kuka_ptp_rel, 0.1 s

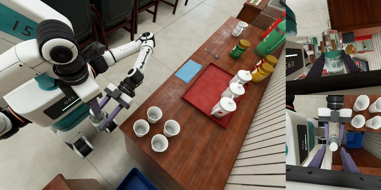R joints 152 0 -100 62 -29 110 162, 310 30 1081, 0 0 -100, 100 -7 0, 50. L joints 119 71 -102 136 153 -32 -48, 312 19 950, 4 -95 -31, 100 4 0, 54. Torso joints 122. Camera 555 -37 1513, -29 44 -85, 75 65 8

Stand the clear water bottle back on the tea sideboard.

R: PTP_REL {A1 -0.26, A2 0.75, A3 -0.16, A4 2.19, A5 -0.14, A6 -1.47, A7 0.50}
R: GRIP(49.5)
L: GRIP(49.4)
